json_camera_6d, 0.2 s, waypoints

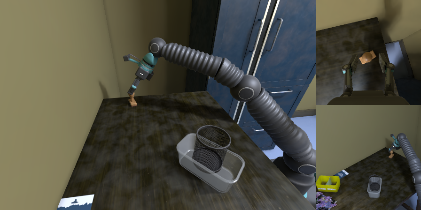R -127 -80 728, -54 69 48, 8 -53 84, 57. Camera 394, -3 -85 -52
{"arm": {"position": [-0.127, -0.080, 0.728], "rotation": [-0.839, -0.494, -0.228, 0.082, -0.529, 0.845], "gripper": 0.057}}

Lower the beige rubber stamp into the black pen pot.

{"arm": {"position": [-0.132, -0.070, 0.733], "rotation": [-0.845, -0.489, -0.217, 0.085, -0.523, 0.848], "gripper": 0.057}}
